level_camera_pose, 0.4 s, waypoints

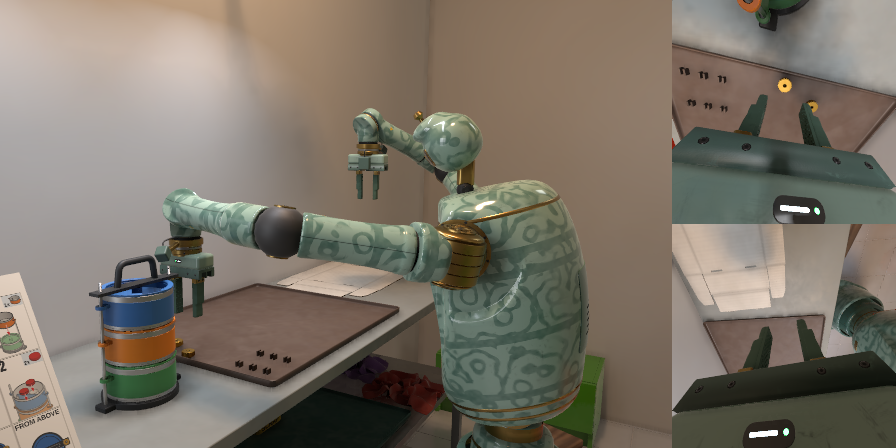R 96 154 1701, 1 100 0, 94 -1 -35, 36. L -308 351 1169, 0 100 -1, -86 1 51, 45. Base. Camera 462, 0 14 99, 100 -1 0
R524539675501600500594499465036 L423588542500600499414501551045 B500500500

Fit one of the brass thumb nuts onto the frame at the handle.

L423610542500600499414500551045
